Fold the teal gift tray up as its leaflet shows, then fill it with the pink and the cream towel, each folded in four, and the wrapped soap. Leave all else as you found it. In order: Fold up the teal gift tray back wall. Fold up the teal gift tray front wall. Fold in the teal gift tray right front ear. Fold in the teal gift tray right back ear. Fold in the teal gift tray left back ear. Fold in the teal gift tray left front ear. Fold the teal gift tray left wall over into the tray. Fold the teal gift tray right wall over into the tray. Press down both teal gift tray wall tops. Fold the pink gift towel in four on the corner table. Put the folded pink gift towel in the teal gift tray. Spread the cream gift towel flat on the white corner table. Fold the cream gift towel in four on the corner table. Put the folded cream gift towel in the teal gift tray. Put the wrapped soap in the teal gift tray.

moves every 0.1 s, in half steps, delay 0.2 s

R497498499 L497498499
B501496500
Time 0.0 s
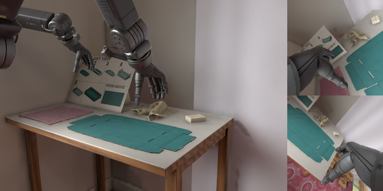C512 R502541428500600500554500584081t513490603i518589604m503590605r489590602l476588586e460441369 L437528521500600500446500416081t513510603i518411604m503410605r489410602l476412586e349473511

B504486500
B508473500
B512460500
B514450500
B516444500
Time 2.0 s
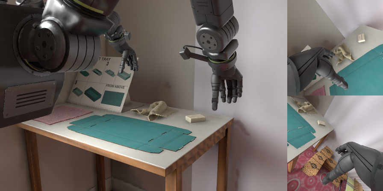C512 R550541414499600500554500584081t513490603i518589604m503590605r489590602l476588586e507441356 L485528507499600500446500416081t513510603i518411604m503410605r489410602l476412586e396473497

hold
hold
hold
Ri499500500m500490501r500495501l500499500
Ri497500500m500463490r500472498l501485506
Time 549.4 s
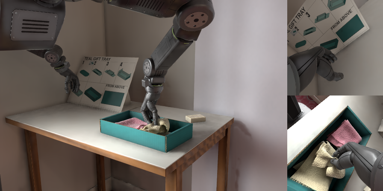C512 R510574472541585466435553555000t515538602i519552606m503547605r490542602l477544592e531480421 L411559562496600493450491414043t512488605i518433605m503432605r489432602l476431592e339476520

R500496500
R498492501
R495486502
R491482504
R491478504
R493476503
R496474502
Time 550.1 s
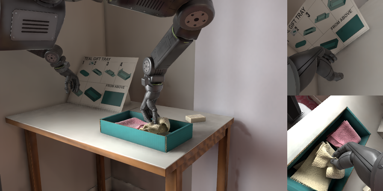C512 R509573473541585466435553555000t515538602i519552606m503547605r490542602l477544592e532479421 L411559562496600493450491414043t512488605i518433605m503432605r489432602l476431592e339476520

R497474499
R499474498e502480504
R501474497e503480501
R502476495e503486497
R503476497e504488494
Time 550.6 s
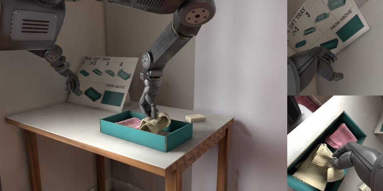C512 R508567474541585466435553555000t515538602i519552606m503547605r490542602l477544592e532477421 L411559562496600493450491414043t512488605i518433605m503432605r489432602l476431592e339476520

R504480494
R502484495
hold
hold
hold
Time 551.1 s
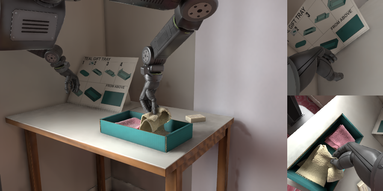C512 R509563473541585466435553555000t515538602i519552606m503547605r490542602l477544592e533474419 L411559562496600493450491414043t512488605i518433605m503432605r489432602l476431592e339476520

hold
R498498501
R496498502
R492498506
R486500508
R483500512501500502500
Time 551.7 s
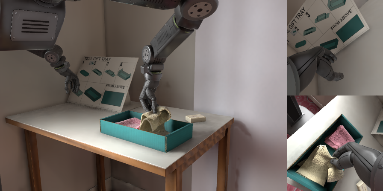C512 R509563473541585466435553555000t515538602i519552606m503547605r490542602l477544592e533474420 L411559562496600493450491414043t512488605i518433605m503432605r489432602l476431592e339476520

R480498515
R479498516502500504500
R477498517
R477500517
R477500517503500501500
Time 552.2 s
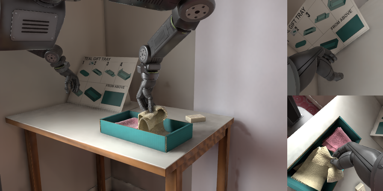C512 R506563476540585466435552555000t515538602i519552606m503547605r490542602l477544592e532474422 L411559562496600493450491414043t512488605i518433605m503432605r489432602l476431592e339476520

R479500516503500503500
R479498516
R479500516503500503500
R479502516
R477504517503500503500
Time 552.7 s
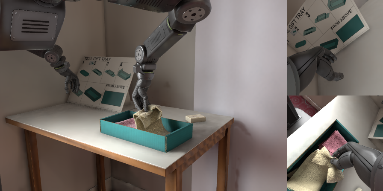C512 R501563480538587468434550556000t515538602i519552606m503547605r490542602l477544592e530475426 L411559562496600493450491414043t512488605i518433605m503432605r489432602l476431592e339476520

R479506516
R480506515
R482506513501500502500
R486504508501500502500
R491504504
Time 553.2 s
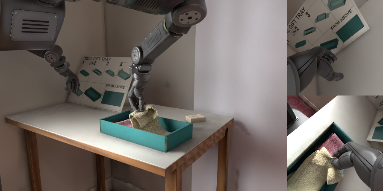C512 R497564484537588469433548556000t515538602i519552606m503547605r490542602l477544592e529477429 L411559562496600493450491414043t512488605i518433605m503432605r489432602l476431592e339476520

R495502502503500501500
hold
hold
hold
R500498496
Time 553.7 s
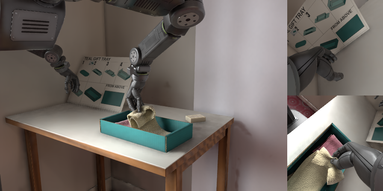C512 R495565485536588470433547557000t515539602i519552606m503548605r490542602l477544592e528478431 L411559562496600493450491414043t512488605i518433605m503432605r489432602l476431592e339476520

R502498495
R506498493
R509500490499500498500e502492499
R511500486
R515498485497500499500
R518498481497500499500
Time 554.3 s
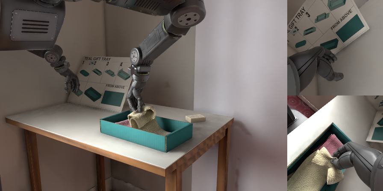C512 R496565484536588470433547557000t515539602i519552606m503548605r490542602l477544592e528478430 L411559562496600493450491414043t512488605i518433605m503432605r489432602l476431592e339476520

R522498480497500497500
R521500478
R521500478498500496500
R523500477498500496500
R523500477
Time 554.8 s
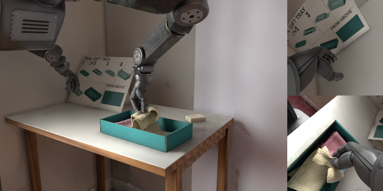C512 R499565481537587468433549556000t515538602i519552606m503547605r490542602l477544592e529476428 L411559562496600493450491414043t512488605i518433605m503432605r489432602l476431592e339476520

R523500477497500497500
R523500479
R522502480497500497500
R522502480
R523502477498500496500
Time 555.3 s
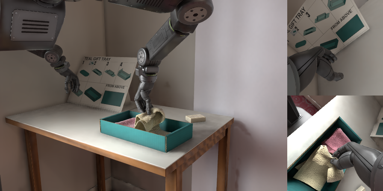C512 R504565477539586467434551555000t515538602i519552606m503547605r490542602l477544592e531476424 L411559562496600493450491414043t512488605i518433605m503432605r489432602l476431592e339476520

R523502477
R523504477
R521504478499500498500
R521504478
R521504478t505537471
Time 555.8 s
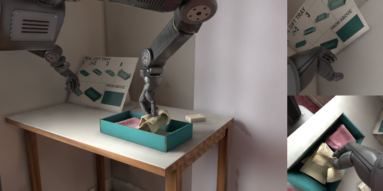C512 R509566473540585466435552555000t515538602i519552606m503547605r490542602l477544592e533476420 L411559562496600493450491414043t512488605i518433605m503432605r489432602l476431592e339476520

R523504477
R521506478e504498485
R521506478e504498485
R521506478e504496485
R520506480
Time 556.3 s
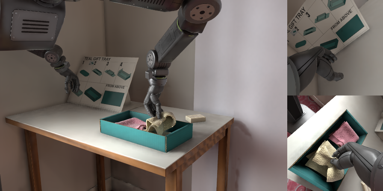C512 R513567469541585466435553555000t515538602i519552606m503547605r490542602l477544592e534476415 L411559562496600493450491414043t512488605i518433605m503432605r489432602l476431592e339476520

R518506481
R515506485
R511504486
R509504490
hold
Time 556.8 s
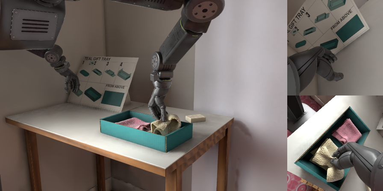C512 R517568465541585466435553555000t515538602i519552606m503547605r490542602l477544592e535475412 L411559562496600493450491414043t512488605i518433605m503432605r489432602l476431592e339476520

hold
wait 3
R497500499
R495502502
R493502503
R492504506
